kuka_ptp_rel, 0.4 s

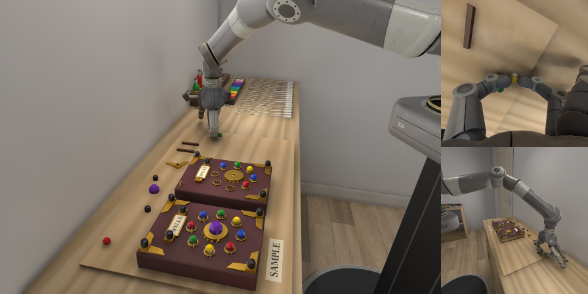R joints 27 70 -44 72 33 67 -1, 480 -523 20, 0 0 -100, -11 -99 0, 10, tips 0 -18 158, 30 124 157, 0 16 160, -30 124 157. Torso joints 795. Base. Camera 707 467 502, -22 -85 -47, -97 24 3

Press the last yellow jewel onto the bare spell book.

PTP_REL {A1 -0.66, A2 -1.35, A3 -0.24, A4 1.17, A5 -0.62, A6 0.31, A7 -0.25}
GRIP(0.0)
SET_thumb({thumb_x 0.0, thumb_y 2.0, thumb_z -1.5})
SET_index({index_x 0.0, index_y -3.9, index_z 2.9})
SET_middle({middle_x 0.0, middle_y -2.9, middle_z -2.4})
SET_ring({ring_x 0.0, ring_y -4.7, ring_z 3.7})
